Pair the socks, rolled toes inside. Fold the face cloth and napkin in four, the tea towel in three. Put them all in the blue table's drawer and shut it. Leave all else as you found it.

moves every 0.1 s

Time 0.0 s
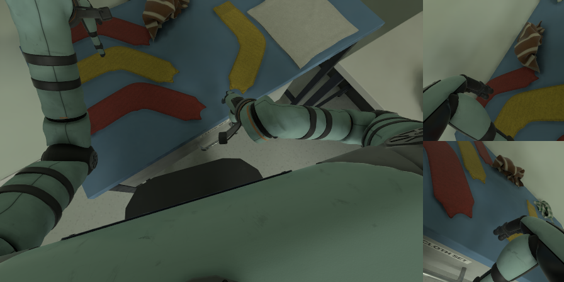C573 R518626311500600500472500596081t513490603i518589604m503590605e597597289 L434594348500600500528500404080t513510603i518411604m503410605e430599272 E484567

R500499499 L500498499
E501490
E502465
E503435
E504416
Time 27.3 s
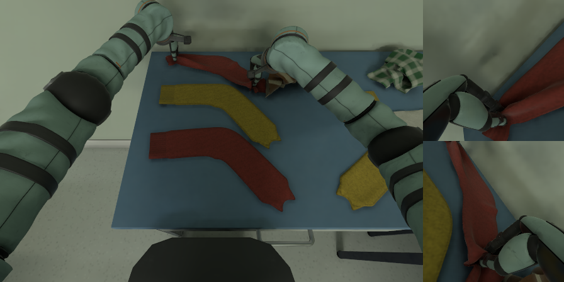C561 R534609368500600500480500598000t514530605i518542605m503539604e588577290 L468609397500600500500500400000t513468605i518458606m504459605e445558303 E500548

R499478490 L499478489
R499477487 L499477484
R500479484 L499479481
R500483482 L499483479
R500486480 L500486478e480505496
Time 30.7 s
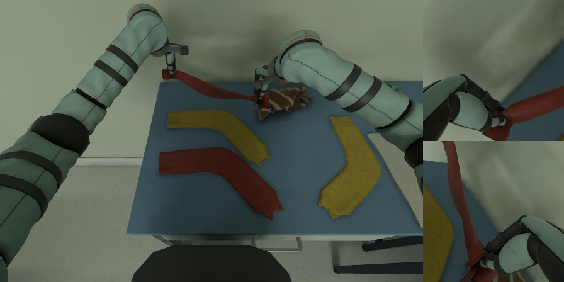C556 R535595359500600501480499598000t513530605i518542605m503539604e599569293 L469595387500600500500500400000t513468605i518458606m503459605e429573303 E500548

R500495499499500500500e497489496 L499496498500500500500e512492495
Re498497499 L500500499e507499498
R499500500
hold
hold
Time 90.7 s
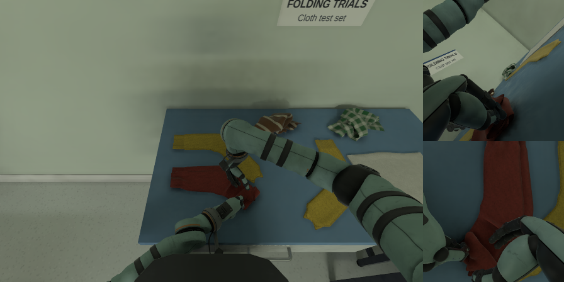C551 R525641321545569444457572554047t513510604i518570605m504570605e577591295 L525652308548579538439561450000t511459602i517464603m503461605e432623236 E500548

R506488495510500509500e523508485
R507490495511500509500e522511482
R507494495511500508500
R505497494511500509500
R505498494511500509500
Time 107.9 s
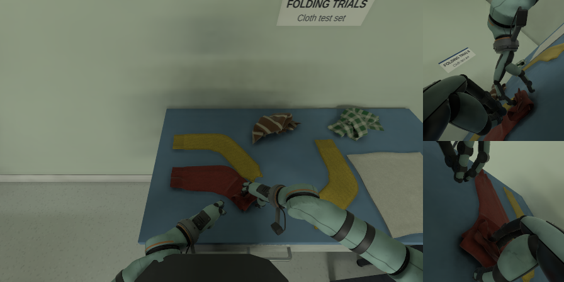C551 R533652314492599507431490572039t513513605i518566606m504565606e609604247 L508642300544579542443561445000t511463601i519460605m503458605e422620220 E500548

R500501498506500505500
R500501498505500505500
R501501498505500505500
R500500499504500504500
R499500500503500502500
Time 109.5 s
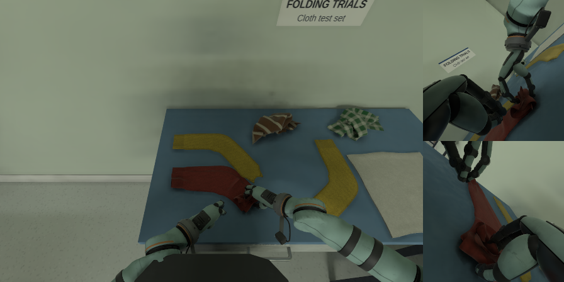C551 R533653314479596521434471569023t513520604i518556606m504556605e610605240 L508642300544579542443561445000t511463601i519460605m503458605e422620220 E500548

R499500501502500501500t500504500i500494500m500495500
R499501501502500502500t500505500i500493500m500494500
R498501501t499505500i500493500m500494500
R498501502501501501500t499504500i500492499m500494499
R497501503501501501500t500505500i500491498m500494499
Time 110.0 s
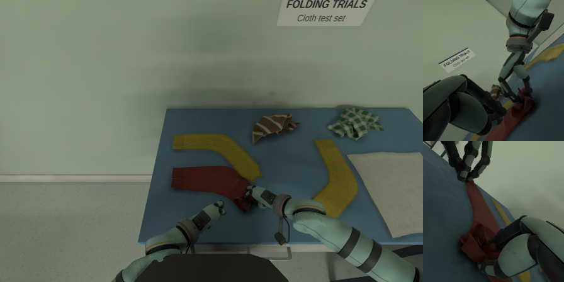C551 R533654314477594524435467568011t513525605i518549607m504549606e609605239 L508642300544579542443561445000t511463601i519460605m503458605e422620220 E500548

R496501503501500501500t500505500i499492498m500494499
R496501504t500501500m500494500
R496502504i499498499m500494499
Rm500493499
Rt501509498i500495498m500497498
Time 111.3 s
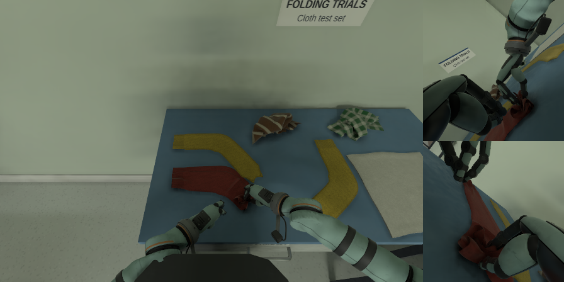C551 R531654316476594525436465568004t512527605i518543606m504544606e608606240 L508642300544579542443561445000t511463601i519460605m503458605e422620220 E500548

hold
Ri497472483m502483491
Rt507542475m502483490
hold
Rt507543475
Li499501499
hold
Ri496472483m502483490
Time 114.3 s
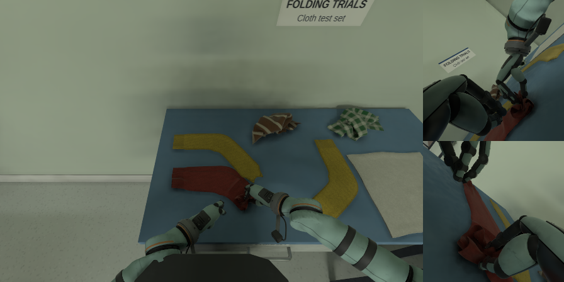C551 R531653316476594525436465568003t512527605i518542606m503544606e608606240 L508642300544579542443561445000t510463601i519460605m502458606e422620220 E500548

hold
hold
hold
hold
Li499501499
hold
hold
Li500501500
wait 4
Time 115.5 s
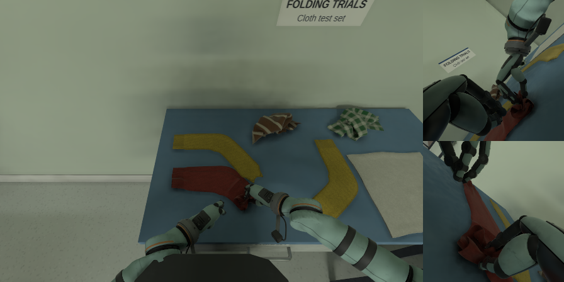C551 R531653316476594525436465568003t512527605i518542606m503544606e608606240 L508642300544579542443561445000t510463601i519460605m502458606e422620220 E500548

hold
hold
hold
hold
hold
hold
hold
hold
hold
hold
hold
hold
Lt499499500
hold
Lm500502499
Lt499500500
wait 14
R499500501498500498500
R499498501496500496500
R499496502494500494500
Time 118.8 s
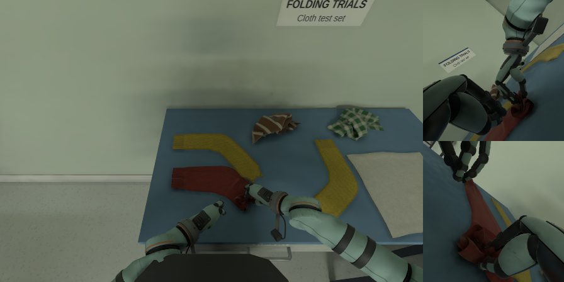C551 R531653316479595522435469569003t512527605i518542606m503544606e608606241 L508642300544579542443561445000t509463602i519460605m502458606e422620220 E500548

R498493503492499492500
R498491504491499491500
R498489504491500491500m502483490e495499522
R498487505491500490500e494498524
R498486506490500490500t506545474
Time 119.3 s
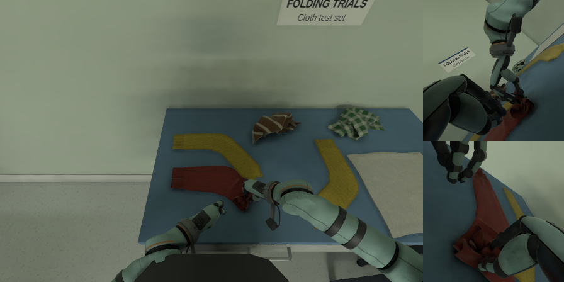C551 R531652316493600507431490572003t513525606i518540605m503541605e605606251 L508642300544579542443561445000t509463602i519460605m502458606e422620220 E500548

R497486506490500491500
R496488506490500491500
R496488506490500490500t506546474
R496491505490500490500
R495495505490500490500
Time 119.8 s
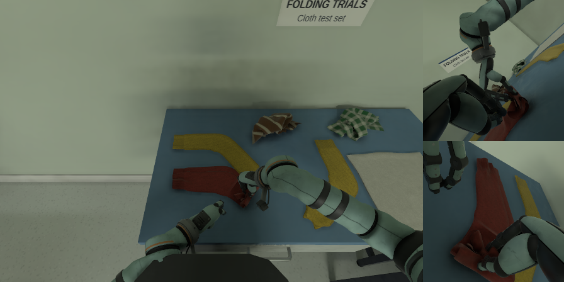C551 R530648319513598486432519571002t513525606i518539604m503540605e600603267 L508642300544579542443561445000t509463602i519460605m502458606e422620220 E500548

R494495505490500490500t506546473m502485491
R494495504490500490500
R494495504490500490500
R494495505491500491500
R494496504492500492500
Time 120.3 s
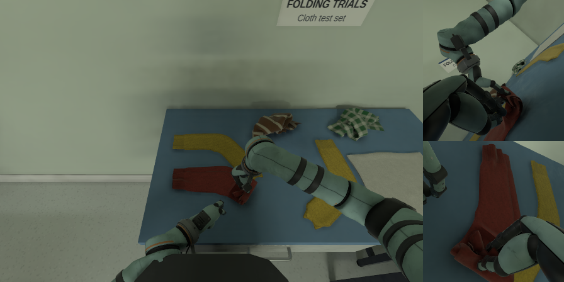C551 R527646321530590468438544565001t513525606i518539604m503540605e591599282 L508642300544579542443561445000t509463602i519460605m502458606e422620219 E500548

R496497503493500493500
R497497502495500496500i496475484
R499498500498500498500
Rt506547473i496475483m502485491
hold
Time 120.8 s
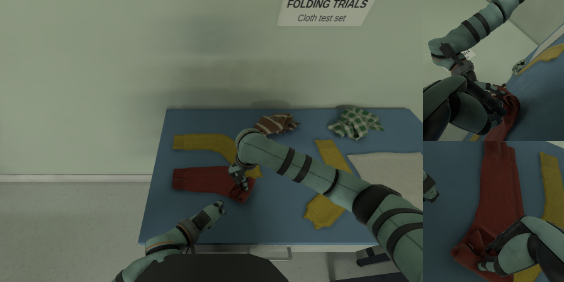C551 R526645322537585462441553561001t513525606i518538604m503539605e587597287 L508642300544579542443561445000t509463602i519460605m502458606e422620219 E500548

hold
hold
hold
Rm502485490
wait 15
R498499501498500498500
R497499502496500496500
R495499504494500494500
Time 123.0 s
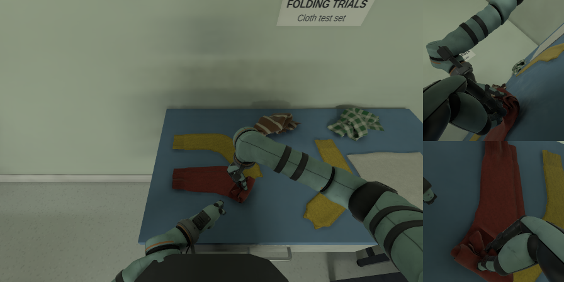C551 R526645322539583460443556560001t514525606i518539604m503539606e584596289 L508642300544579542443561445000t509463602i519460605m502458606e422620220 E500548

R494500505492500492500
R493501506491500491500
R493501506491500491500
R493501506491500491500
R494502506491500491500
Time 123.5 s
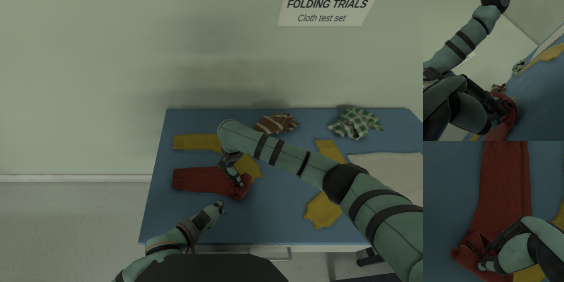C551 R523646326552566446454575548001t514525606i518538604m503539605e571591297 L508642300544579542443561445000t509463602i519460605m502458606e422620219 E500548

R494503506491499491500
R494504505491499491500
R494505505491500491500
R495507504492500492500
R496506503495500493500
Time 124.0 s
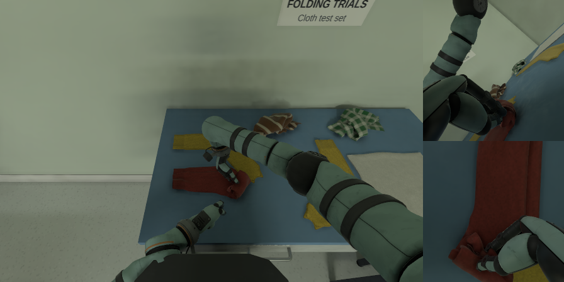C551 R520649329561545435468589532001t514525606i518538604m503539605e550586300 L508642300544579542443561445000t509463602i519460605m502458606e422620219 E500548

R498504501497500495500
R500502500t506548472
R500500499500499500500
R501499499
hold
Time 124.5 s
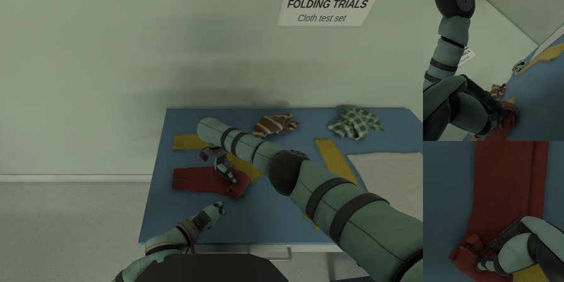C551 R519650329563540434472592529001t514525606i518538604m503539605e541584300 L508642300544579542443561445000t509463602i519460605m502458606e422620219 E500548

hold
hold
Rt505547472
hold
hold
R501498499
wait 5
L501498501
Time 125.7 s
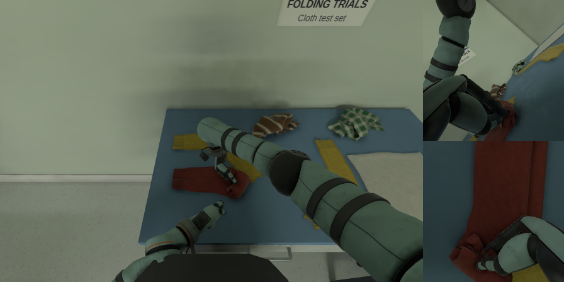C551 R519650329564541434472591529000t514526606i518539604m503538605e542584300 L508642300544579542443561445000t509463602i519460605m502458606e422620219 E500548

L502498504
L503498508
L504497512
L504496514
L504497513
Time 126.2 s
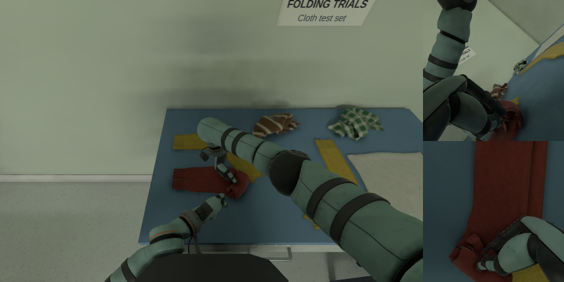C551 R519650329564541434472591529000t514526606i518539604m503538605e542584300 L510642305544579542443561445000t509463602i519460605m502458606e423621225 E500548

L505498513
L506497514
L506498513
L506498513
L506499513
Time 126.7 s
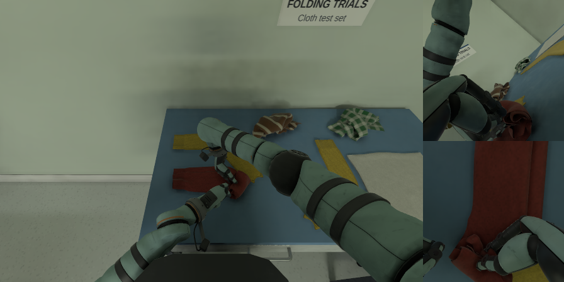C551 R519650329564541434472591529000t514526606i518539604m503538605e542584300 L513641314544579542443561445000t509463602i519460605m502458606e426623233 E500548

L507499513
L507501512
L508504510
L507507509
L505509507
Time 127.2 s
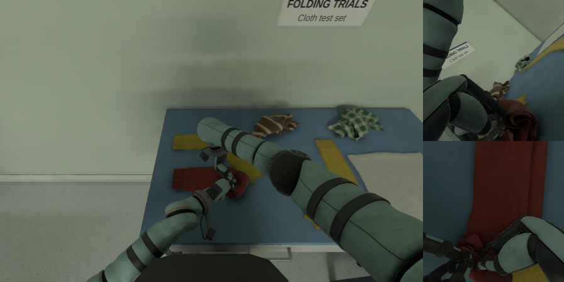C551 R519650329564541434472591529000t514526606i518539604m503538605e542584300 L516644320544579542443561445000t509463602i519460605m502458606e430623239 E500548

L503510505t500499500i499503498m501504499
L502511503t502486495i498512495m502509497
L501509501t505473485i496520489m502513493
L500506499t507467478i497524484m502516490
hold
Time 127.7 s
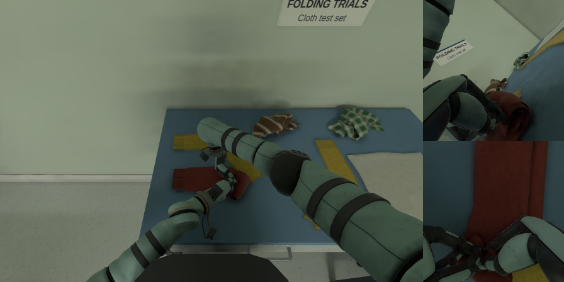C551 R519650329564541434472591529000t514526606i518539604m503538605e542584300 L517650322544579542443561445000t509460601i516471600m504458607e431623241 E500548

L501500499t508468479i498517488
Li498512491
R500498499
hold
Rt505546473m502486491 Lt509469480
R500497499t503537482i498484490m501494495
R500496499501500501500t500514495i500503499m500509500
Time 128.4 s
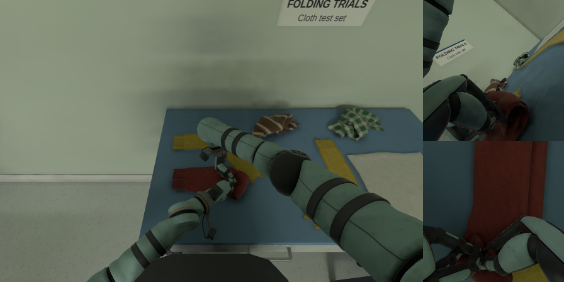C551 R519650329564541434472591529001t514526606i518539604m503538605e542584300 L517650322544579542443561445000t509459602i516471600m503457607e431623241 E500548

R500495500502500502500t498496498i500517501m500517500 Lt509469479
R500494500502500503500t498493499i500519501m501517501
R500494501502501502500t498490499i500516500m502515500
R499495501502501501500t499494500i500507500m501507500
R498495502502500502500t500498500i500500499m500502500
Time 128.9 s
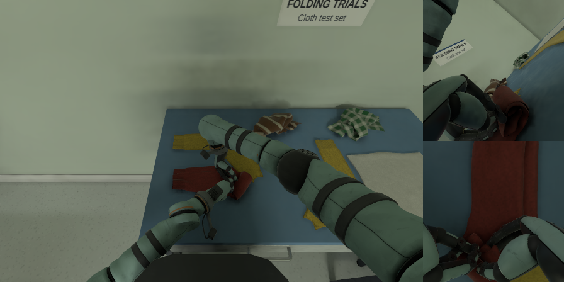C551 R518648330562545436469589533027t512520604i518560605m504559605e546585301 L517650322544579542443561445000t509459602i516471600m503457607e431623241 E500548

R499495502i500498500
R499495502501500501500m500499500
R498496502501500501500t500501500m500499500
R498496502501500501500
R498496501501500501500
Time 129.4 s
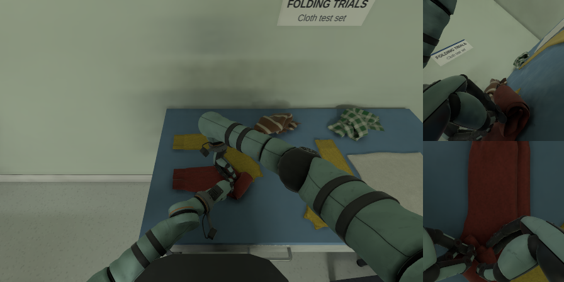C551 R517647332561548437467588535025t513520604i518558605m504559605e547584301 L517650322544579542443561445000t509459602i516471600m503457607e431623241 E500548

R498496502501500501500
R498496502
R498496502
R498496502
R497497502501500501500
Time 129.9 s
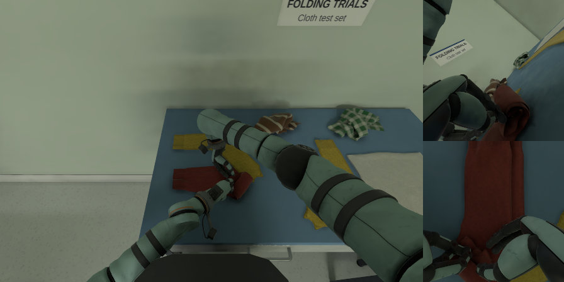C551 R516646334560549437466587536025t513521604i518558605m503558605e544582302 L517650322544579542443561445000t509459602i516471600m503457607e431623241 E500548

R498497501
R499497501
R499498500
hold
R500498499
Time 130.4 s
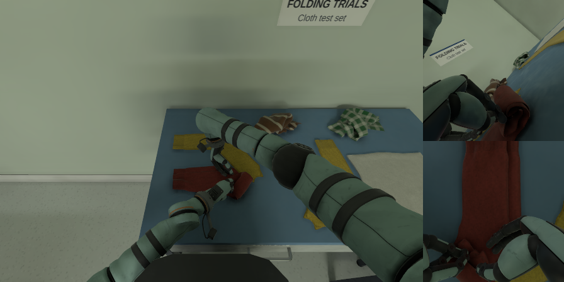C551 R515645335560550437465587536025t513521604i518558605m503558605e543581302 L517650322544579542443561445000t509459602i516471600m503457607e431623241 E500548

hold
R501498499
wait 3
R501498498
hold
hold
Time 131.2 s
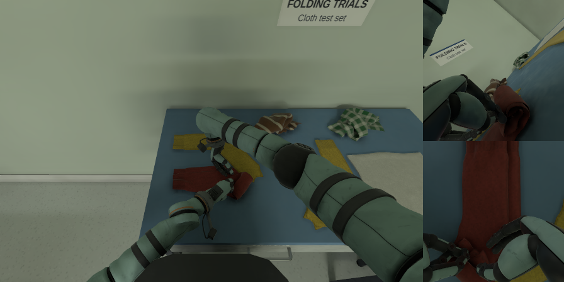C551 R515645335560550437465587536025t513521604i518558605m503558605e544581302 L517650322544579542443561445000t509459602i516471600m503457607e431623241 E500548

R501498499
hold
R501497499501500501500t500494500i500506500m500506500
R501494498503500502500t500490500i500510500m500510500
R502491498505500504500
R504488498507500507500
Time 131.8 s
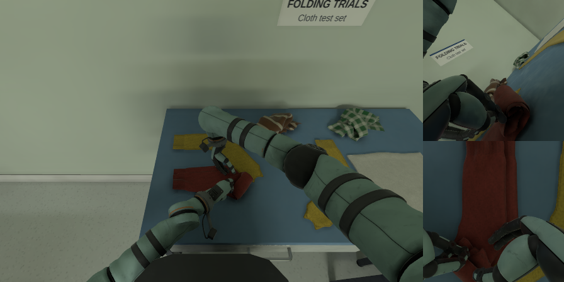C551 R516643335557557441461582541043t512512604i518567605m503567605e550583302 L517650322544579542443561445000t509459602i516471600m503457607e431623241 E500548

R505485497508500509500
R505485497509500509500
R505487497509500509500
R505489496509501509500
R505491496509501510500
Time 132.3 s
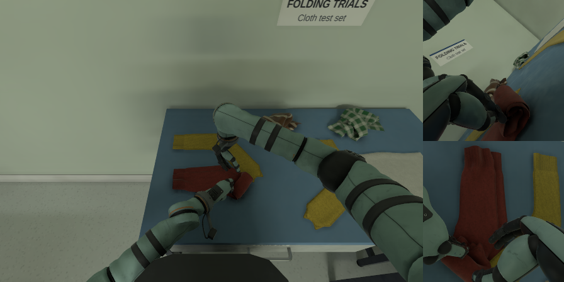C551 R518637334545576453448565555045t512511604i518568605m503568605e569586301 L517650322544579542443561445000t509459602i516471600m503457607e431623241 E500548

R505493496509500510500
R505496496509500509500
R505498496509500509500e519514485
R504498496509500509500
R505498495509500509500
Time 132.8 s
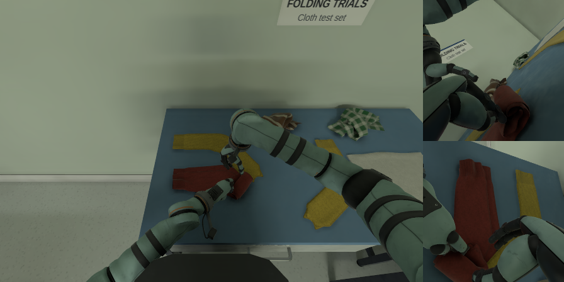C551 R519636333532589467439546564045t512511604i518568605m503568605e582592293 L517650322544579542443561445000t509459602i516471600m503457607e431623241 E500548

R505499494509500509500
R505499494510500510500
R505499494510500510500
R505500493509500509500
R505500493509500509500
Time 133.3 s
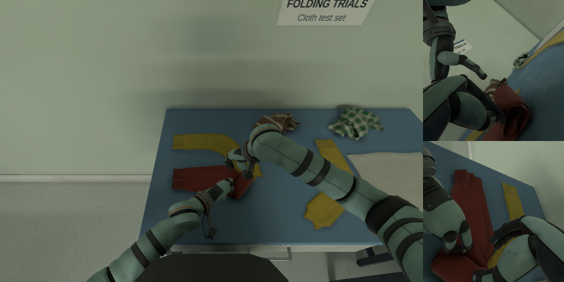C551 R522636331514598484432521571045t512511604i518568605m503568605e592598281 L517650322544579542443561445000t509459602i516471600m503457607e431623242 E500548

R506501493510500509500
R505501493510500509500
R505501492510500509500
R506501492510500509500
R505502493509500509500
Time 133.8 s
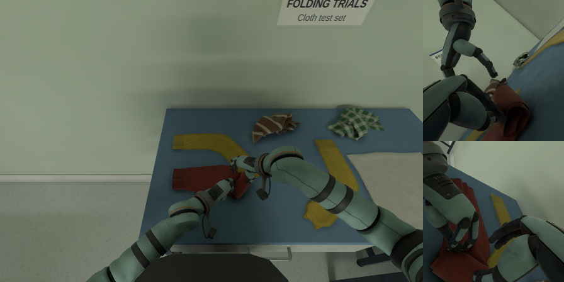C551 R525637327495600505431493572045t512511604i518568605m503568605e600604266 L517650322544579542443561445000t509459602i516471600m503457607e431623242 E500548

R504502494508500508500
R503502495506500506500
R501501496503500503500
R500500498501500501500
hold
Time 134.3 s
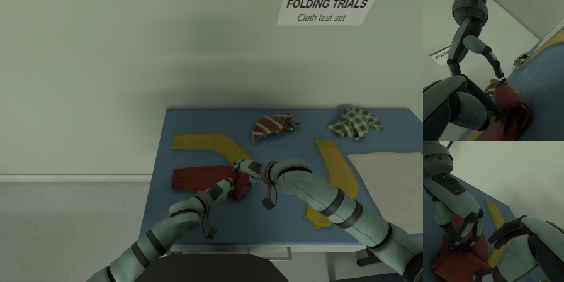C551 R526638326488598513432482571045t512511604i518568605m503568605e603605258 L517650322544579542443561445000t509459602i516471600m503457607e431623242 E500548

hold
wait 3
R498499499
hold
hold
hold
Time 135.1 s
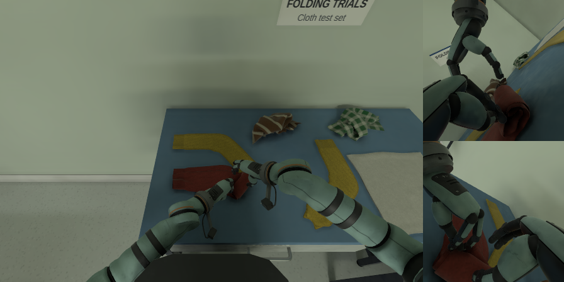C551 R525638326488598513432483571045t512511604i518568605m503568605e603606258 L517650322544579542443561445000t509459602i516471600m503457607e431623242 E500548

R501499499501498501500t500503500i500498500m500499500
R502501498502496502500t501508500i500495500m500498500
R503503496504494504500t500503500i500498500m500499500
R505504495505493505500t500499500m500499500
R506505495505492506500i500502500
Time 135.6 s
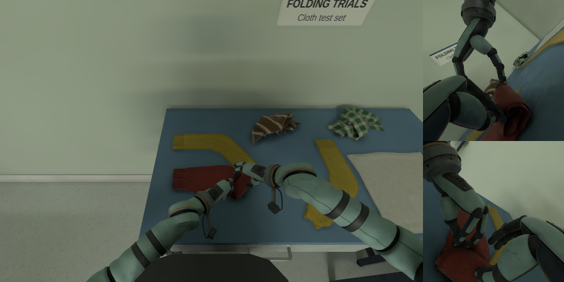C551 R527640325482597516427475564039t513515604i518565605m503567605e607603256 L517650322544579542443561445000t509459602i516471600m503457607e431623242 E500548

R506507496505491507500
R505509497504493505500
R503509498502496503500
R501509498
R500509498
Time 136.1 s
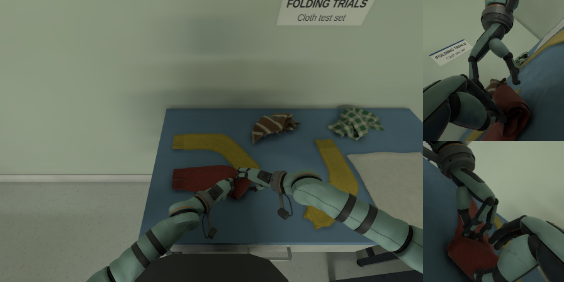C551 R529645324472594520423466554041t513513604i518567605m503567605e612599255 L517650322544579542443561445000t509459602i516471600m503457607e431623242 E500548

R499509499
R499509499
R499509499
R499508499
R500506499
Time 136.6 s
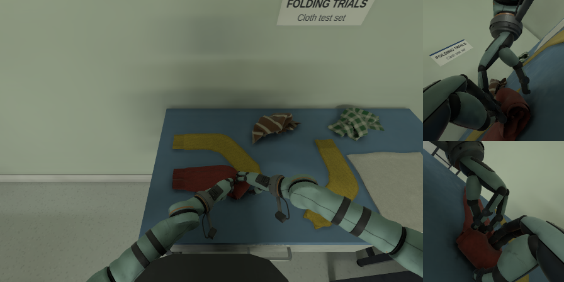C551 R529651324472594519423466554042t513512604i518567605m503567605e611600255 L517650322544579542443561445000t509459602i516471600m503457607e431623242 E500548

R500504499e497503498 Lm502518489
hold
hold
R499499499 Li498514490
hold
Rt500499500
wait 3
Lt507473481
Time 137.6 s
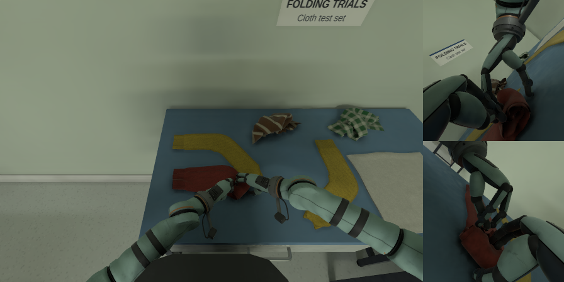C551 R529653324472594519423466554042t513512604i518567605m503567605e610601255 L517650322544579542443561445000t510454600i517469601m502458607e431623242 E500548

hold
hold
hold
hold
hold
Rt500498500
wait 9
Le492498509
Le486496515
Le486495516
Rt501498501 Le487495517
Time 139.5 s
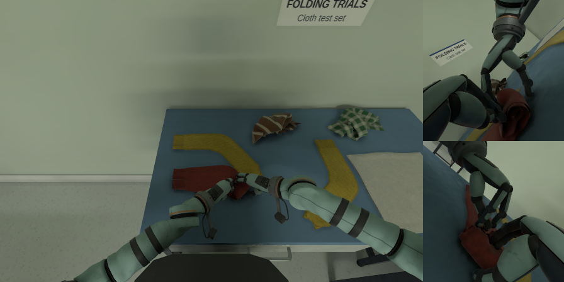C551 R529653324472594519423466554042t513512604i518567605m503567605e610601255 L517650322544579542443561445000t510454600i517469601m502458607e427622247 E500548

Le487494518
Le487493520
R498500500501500501500t500502500i500497500m500497500 L498497498e486491519
R496502502502500502500t500505499i500495500m500495500 L493490494500500499500e483492511
R493503503502500503500i500495500m500495500 L488485490
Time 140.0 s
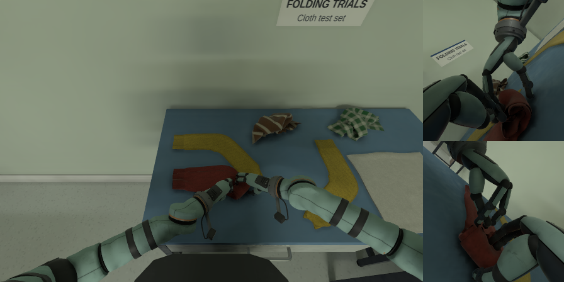C551 R528653325471593521424464554038t513514605i518564605m503564605e609601255 L516648321544579543443562445000t510454600i517469601m502458607e419618256 E500548

R493503503t500505500i500495500m500495500 L485486486500497499500
R495502502t500503500i500495500m500495500 L485489483500493500500
R497502501t500502501i500495500m500495500 L487493483501491500500
R498502501t500502500i500495500m500495500 L490495485501491500500t503502503i501495502m501503497
Rt500502501i500495500m500495500 L491496486500490500500t502504504i501494502
